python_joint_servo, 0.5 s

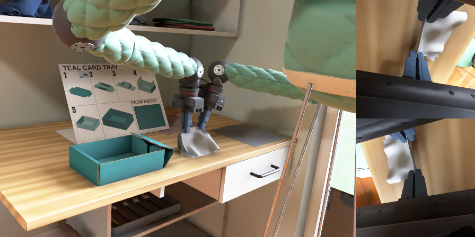R joints 10 46 -24 108 62 -84 -53, 639 -331 882, 4 34 -94, 99 -14 0, 2. L joints 67 2 -100 83 68 -77 -12, 649 -256 879, 0 0 -100, -99 13 0, 4. Torso joints 885. Base. Camera -83 670 1221, 62 -74 -25, -75 -65 7
right.servo_j([0.181, 0.798, -0.411, 1.888, 1.079, -1.459, -0.921])
right.gripper.move(0.002)
left.servo_j([1.176, 0.040, -1.753, 1.451, 1.187, -1.337, -0.214])
left.gripper.move(0.004)
torso.move(0.885)
base.move(0.000, 0.000, 0.000)

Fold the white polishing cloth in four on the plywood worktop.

right.servo_j([0.259, 0.731, -0.442, 1.731, 1.055, -1.448, -1.005])
left.servo_j([1.149, -0.006, -1.743, 1.272, 1.196, -1.292, -0.339])
left.gripper.move(0.002)
